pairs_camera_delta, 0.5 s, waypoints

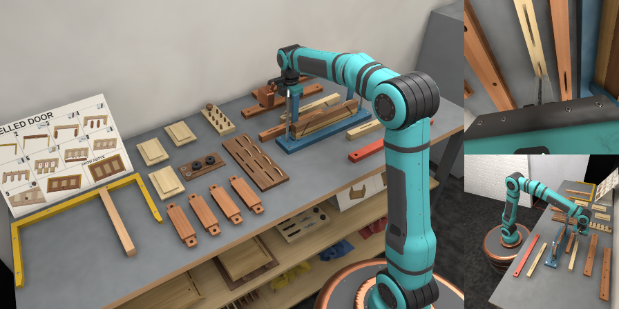R 232 -188 1478, 8 75 66, 49 55 -68, 3. Base. Camera 915, -8 -75 -66

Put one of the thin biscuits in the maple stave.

position x=+1 y=+13 z=+11 rotation rx=-0.4 ry=-0.2 rz=+0.2 grip=-3 | base forward=+0 left=+0 turn_left=+0.0
